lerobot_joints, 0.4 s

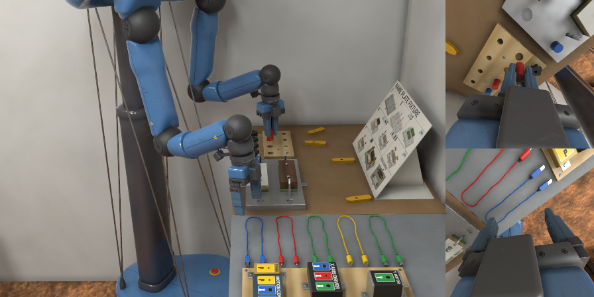R joints 16 8 112 0 -112 -14, 475 -327 140, 14 -4 -99, -4 -100 4, 94. L joints -3 -16 132 0 -114 -32, 319 207 107, 2 0 -100, -57 -82 -1, 18. Torso joints 773. Base. Camera 1051 -1537 964, -43 79 -44, 89 46 -3
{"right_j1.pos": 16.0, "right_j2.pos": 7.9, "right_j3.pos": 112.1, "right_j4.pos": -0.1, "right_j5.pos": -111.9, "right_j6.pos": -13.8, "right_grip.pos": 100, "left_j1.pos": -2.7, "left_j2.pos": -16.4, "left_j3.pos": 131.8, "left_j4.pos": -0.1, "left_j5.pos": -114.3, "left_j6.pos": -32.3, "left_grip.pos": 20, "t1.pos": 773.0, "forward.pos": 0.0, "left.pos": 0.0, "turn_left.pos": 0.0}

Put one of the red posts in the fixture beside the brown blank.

{"right_j1.pos": 16.0, "right_j2.pos": 7.8, "right_j3.pos": 112.4, "right_j4.pos": -0.1, "right_j5.pos": -112.0, "right_j6.pos": -13.8, "right_grip.pos": 100, "left_j1.pos": -2.7, "left_j2.pos": -16.6, "left_j3.pos": 131.9, "left_j4.pos": -0.1, "left_j5.pos": -114.3, "left_j6.pos": -32.3, "left_grip.pos": 9, "t1.pos": 773.0, "forward.pos": 21.0, "left.pos": -75.9, "turn_left.pos": -3.6}
